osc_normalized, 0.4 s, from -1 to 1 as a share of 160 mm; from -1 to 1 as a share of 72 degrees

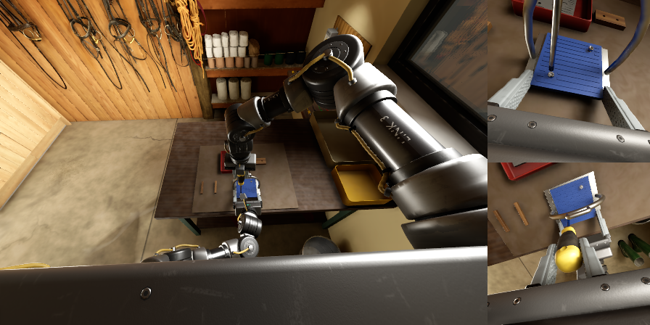R 475 -6 215, 0 0 -100, -9 -100 0, 32. L 457 -33 34, 82 0 -57, 0 -100 0, 101. Base. Head -2 55. Camera 122 -3 819, 57 -2 -82, -4 -100 0

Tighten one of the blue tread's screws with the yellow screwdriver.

[0.007, 0.006, -0.004, -0.001, -0.002, 0.697, 0.99, 0.000, 0.000, 0.000, 0.000, 0.000, 0.000, -0.66, 0.000, 0.000, 0.000, 0.000, 0.000]
